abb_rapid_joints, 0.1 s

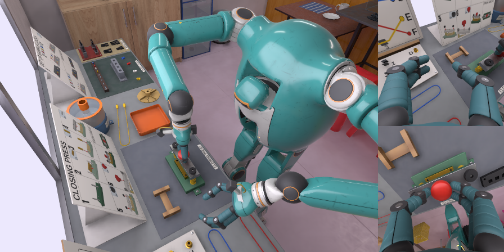R joints 99 33 -85 94 94 -78 -167, 425 6 113, -1 0 -100, -37 -93 1, 36, tips 0 -27 146, 12 26 147, -12 25 147. L joints 40 89 -46 128 -129 25 -54, 476 236 161, 66 -48 -58, -58 -81 0, 45, tips 0 31 146, 12 -31 147, -12 -30 147. Torso joints 480. Base. Camera 672 495 809, -34 -61 -71, -87 49 -1
T_ROB_R: MoveAbsJ [98.7,32.8,-85.4,94.1,93.9,-78.1,-167.2], vmax, fine, tool0;
T_ROB_R: g_MoveTo 35.6;
T_ROB_R: Set_thumb [0.0,-27.2,145.9];
T_ROB_R: Set_index [11.5,25.7,146.5];
T_ROB_R: Set_middle [-11.5,25.2,147.2];
T_ROB_L: MoveAbsJ [39.8,88.9,-45.9,127.7,-129.2,25.3,-54.1], vmax, fine, tool0;
T_ROB_L: g_MoveTo 44.6;
T_ROB_L: Set_thumb [0.0,31.2,145.8];
T_ROB_L: Set_index [11.5,-30.6,147.0];
T_ROB_L: Set_middle [-11.5,-30.3,146.7];
Set_torso [479.7];
Set_base [0.0,0.0,0.0];

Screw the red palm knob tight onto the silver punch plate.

T_ROB_R: MoveAbsJ [99.3,32.8,-86.1,94.0,94.4,-77.6,-167.4], vmax, fine, tool0;
T_ROB_R: g_MoveTo 20.3;
T_ROB_R: Set_thumb [0.0,-23.3,145.0];
T_ROB_R: Set_index [11.5,24.3,146.6];
T_ROB_R: Set_middle [-11.5,22.5,146.9];
T_ROB_L: MoveAbsJ [39.8,88.8,-45.9,127.7,-129.2,25.3,-54.2], vmax, fine, tool0;
T_ROB_L: Set_thumb [0.0,31.1,145.6];
T_ROB_L: Set_index [11.5,-30.7,146.9];
T_ROB_L: Set_middle [-11.5,-30.4,146.7];
